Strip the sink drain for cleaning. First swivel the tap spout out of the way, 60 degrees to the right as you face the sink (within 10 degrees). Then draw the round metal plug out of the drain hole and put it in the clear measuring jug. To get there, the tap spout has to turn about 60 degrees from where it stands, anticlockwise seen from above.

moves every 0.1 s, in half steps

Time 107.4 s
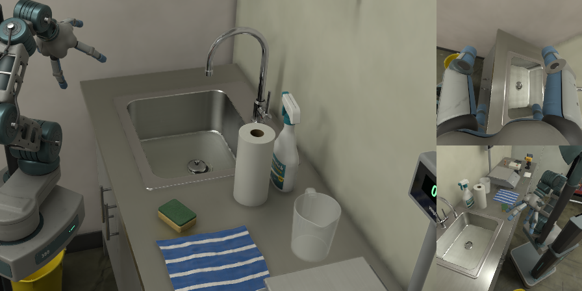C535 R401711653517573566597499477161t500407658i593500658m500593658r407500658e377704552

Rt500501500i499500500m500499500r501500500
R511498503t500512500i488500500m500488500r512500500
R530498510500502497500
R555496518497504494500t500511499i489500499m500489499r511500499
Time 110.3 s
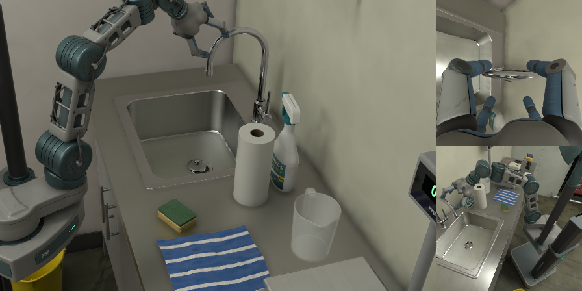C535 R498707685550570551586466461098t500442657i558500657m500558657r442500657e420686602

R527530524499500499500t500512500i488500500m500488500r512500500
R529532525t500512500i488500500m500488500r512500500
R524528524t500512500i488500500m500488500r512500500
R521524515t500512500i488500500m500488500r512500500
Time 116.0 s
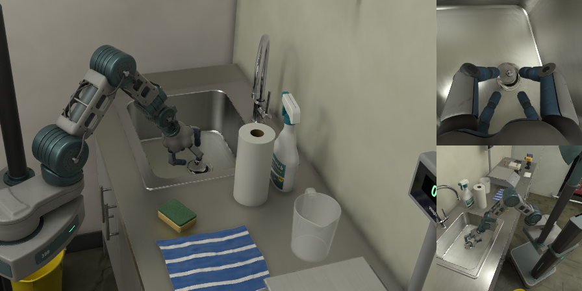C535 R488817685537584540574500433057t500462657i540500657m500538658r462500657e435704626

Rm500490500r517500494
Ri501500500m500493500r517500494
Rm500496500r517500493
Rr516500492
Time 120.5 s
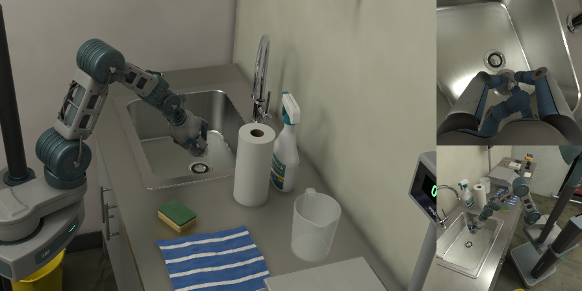C535 R494794666539585536568501427015t500486657i527500658m500519660r524500599e429691607

R501430411497512503500e450464431
R501434405499512501500e447472434
R501436405499514501500
R503438402497514503500
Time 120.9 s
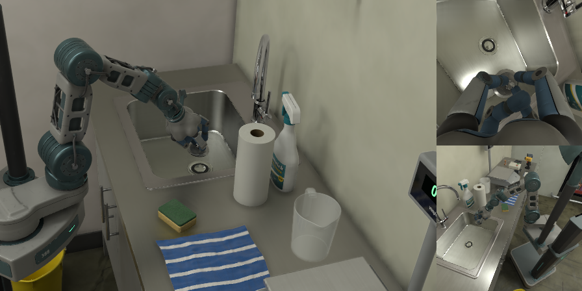C535 R494780647541585532561501421015t500486657i527500658m500519660r524500599e418684592

R503442402497514503500
R503446400497516503500
R506446397497518503500
R509448397497518503500
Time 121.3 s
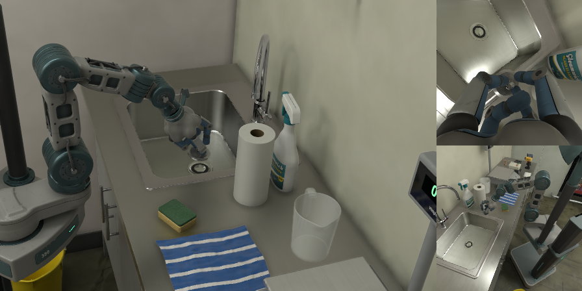C535 R495768626543586526552501414015t500486657i527500658m500519660r524500599e407683580

R515450397499518501500
R519452398499520501500
R524454398499522501500
R530456401499522501500
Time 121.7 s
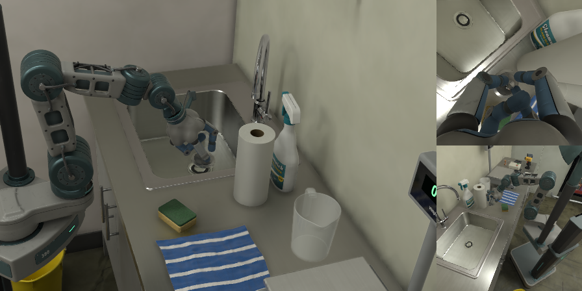C535 R499758604545587520539500408015t500486657i527500658m500519660r524500599e401684573

R542458403499522501500
R551460408499522499500
R561462415499522499500
R570464420499522499500
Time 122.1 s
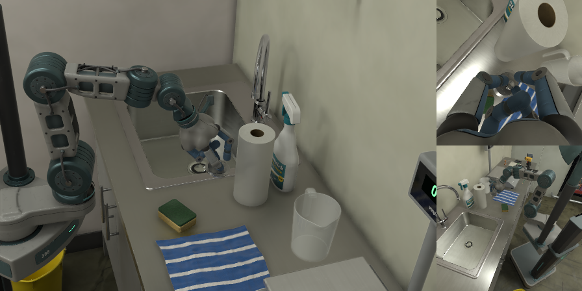C535 R509749584548587512524500403015t500486657i527500658m500519660r524500599e407683570

R580468427500522497500
R588472436500520497500
R593476443500518497500
R597478450500516494500
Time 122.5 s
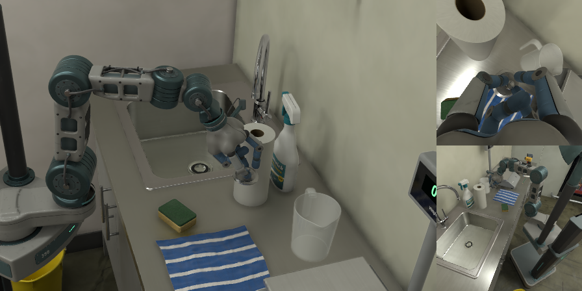C535 R528743570550587505509500400015t500486657i527500658m500519660r524500599e423684567

R600482455500512494500
R604486459499510496500
R607492462500510497500
R607498465501510496500
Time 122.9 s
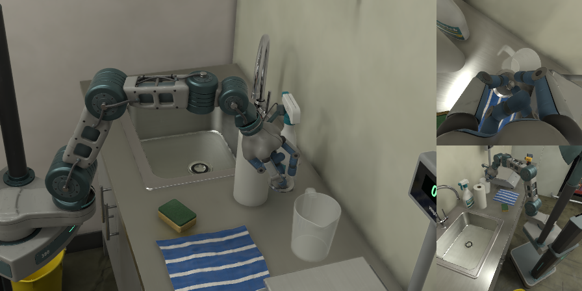C535 R550740560551586500500500400015t500486657i527500658m500519660r524500599e445690563

R603504466
R594510469499504496500
R578514475
R559514482
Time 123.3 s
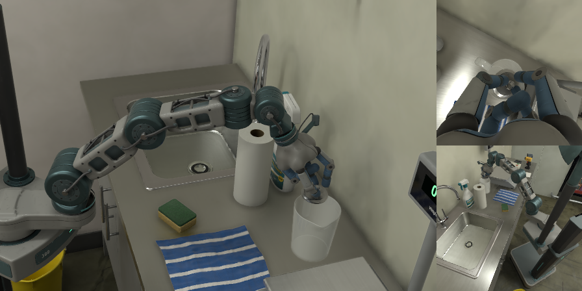C535 R569742554552586498497500400015t500486657i527500658m500519660r524500599e466707559

R532508487
R513502496
R503494503500500497500
hold
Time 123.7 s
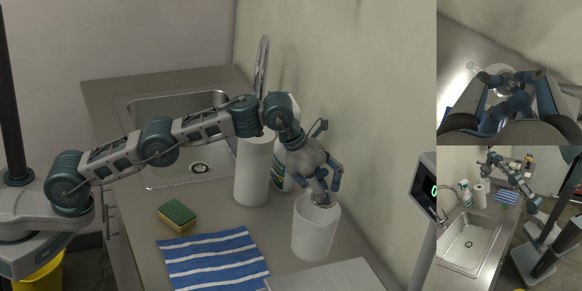C535 R574744552553585498497500400015t500486657i527500658m500519660r524500599e473715557

R501500499
R501512499
R501528501500500497500
R501546501
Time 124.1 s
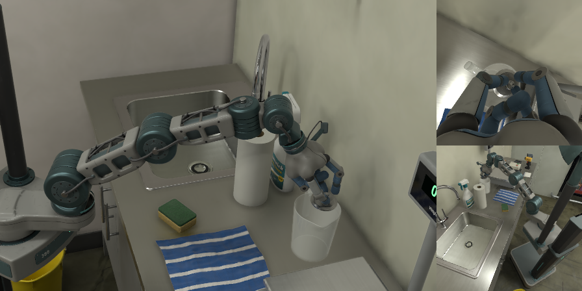C535 R574747552553585498496500400015t500486657i527500658m500519660r524500599e470712557

R500552500500500497500
R501552499
R500548500
R500536500
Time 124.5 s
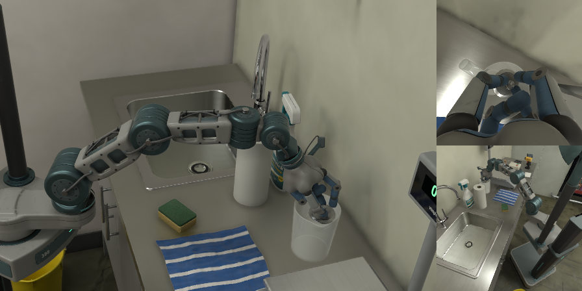C535 R574758552554584498496500400015t500486657i527500658m500519660r524500599e467708558

R500524500
R500512500
hold
hold
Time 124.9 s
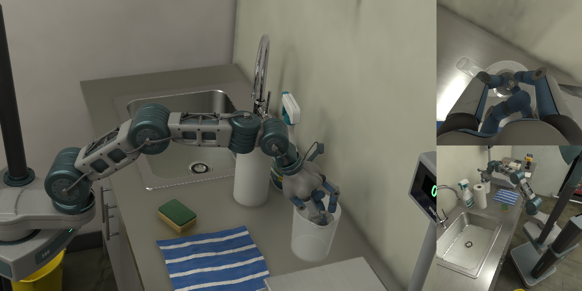C535 R575761552554584498496500400015t500486657i527500658m500519660r524500599e467708559

R499488499t500499501m500489496
R499474499t500499500m500496498
R493456499i501500500m500501500r499500501
R483442500t500500499i503500500m500505500r498500502
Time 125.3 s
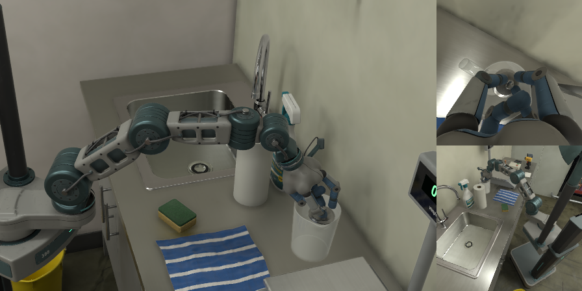C535 R574756552554584498496500400018t500483658i527500658m500519660r524500599e467707558

R463432503t500497499i506500500m500506500r496500503
R443430503t500481499i515500500m500518498r482500528
R431438502t500478500i517500500m500519498r466500542e434444513
R428450502i510500500m500514498r456500546
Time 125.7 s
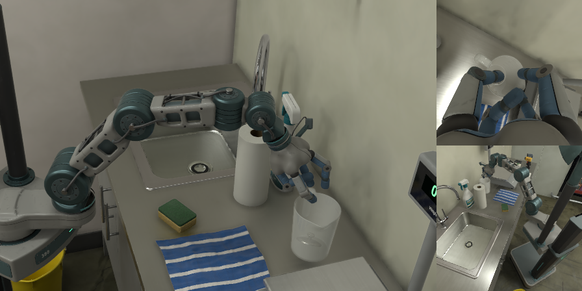C535 R563742552555584498496500400047t500468657i539500658m500534659r510500622e456697560

R439464505i501500500r459500532
R455476500r469500518
R476490499r480500509
Rr488500505
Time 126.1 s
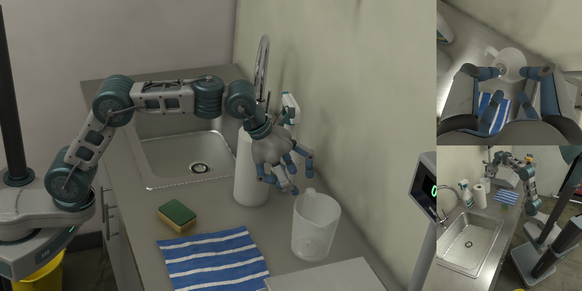C535 R553736553555584498496500400061t500461657i540500658m500540658r468500655e446691561

Rm500499500r493500503
Rr496500501
hold
hold
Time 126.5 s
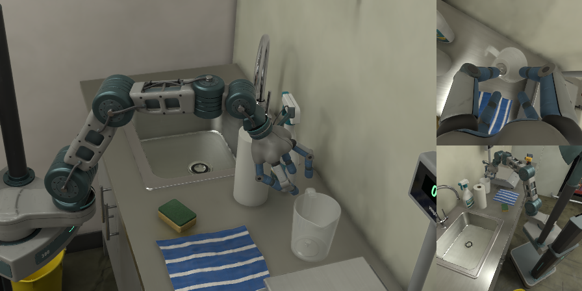C535 R553737553554584498496500400060t500461657i540500658m500539658r461500657e447691561

hold
hold
hold
hold
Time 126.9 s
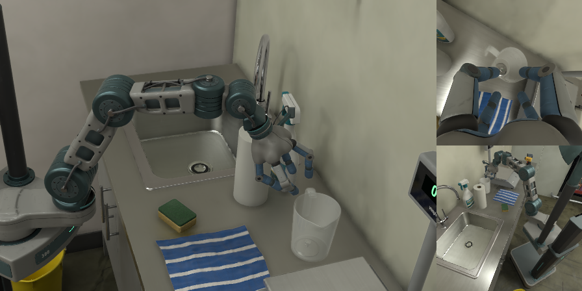C535 R553737553554584498496500400060t500461657i540500658m500539658r461500657e447691561

hold
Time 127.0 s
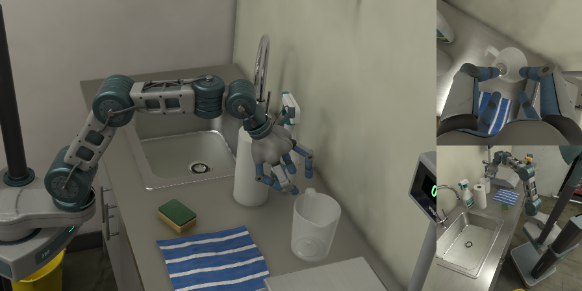C535 R553737553554584498496500400060t500461657i540500658m500539658r461500657e447691561

hold
hold
hold
hold
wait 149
done
